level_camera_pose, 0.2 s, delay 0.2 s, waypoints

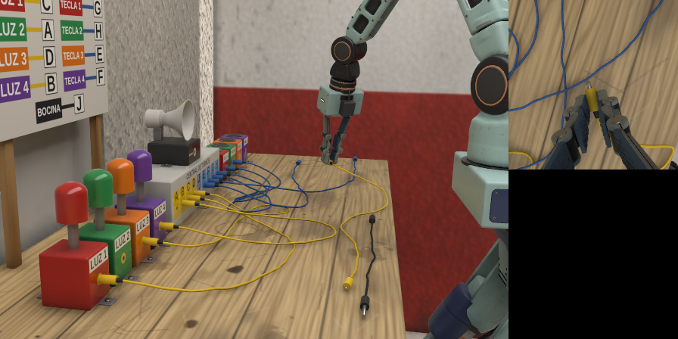R 200 298 1506, -9 97 24, 94 0 35, 12. Base. Camera 1205, 0 22 98, 100 -1 0
R550574627491597524594500535012 B500500500

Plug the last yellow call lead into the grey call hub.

R533575608485597521583501556000
